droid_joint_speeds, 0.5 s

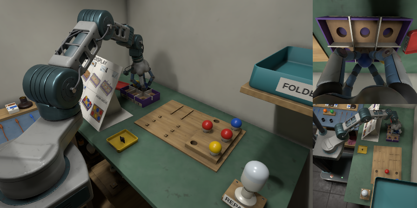R joints -40 15 52 67 8 46 -28, 711 311 75, 27 1 -96, 67 72 20, 37, tips 0 -28 156, 29 0 157, 0 28 156, -27 0 157. Torso joints 590. Base. Camera 40 -422 533, 63 59 -51, 70 -72 3

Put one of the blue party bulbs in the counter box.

[-0.07, 0.06, -0.10, 0.26, 0.04, -0.28, 0.01, 0.84, 0.000, -0.014, 0.007, 0.027, -0.001, 0.011, 0.000, 0.025, 0.012, -0.024, -0.001, 0.011, 0.000, 0.000, 0.000, 0.000]
